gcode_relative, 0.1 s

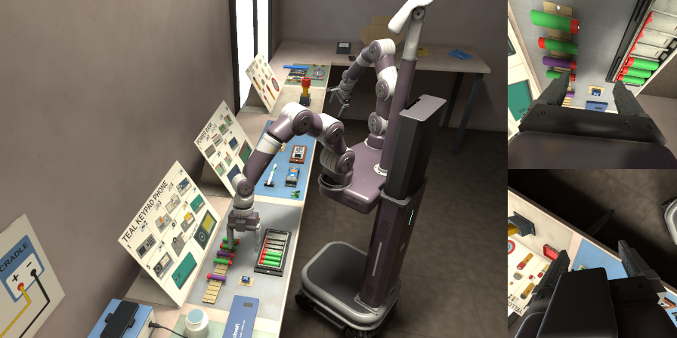R 401 -375 945, 36 -19 -91, -82 41 -40, 94. L 133 639 872, -15 20 -97, -87 -49 3, 82. Base. Camera -509 1263 1795, 57 -60 -56, -74 -67 -2

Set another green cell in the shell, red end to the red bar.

T2 G91 G1 X12.1 Y14.2 Z-6.0 A2.5 B1.1 C0.1 S81.7
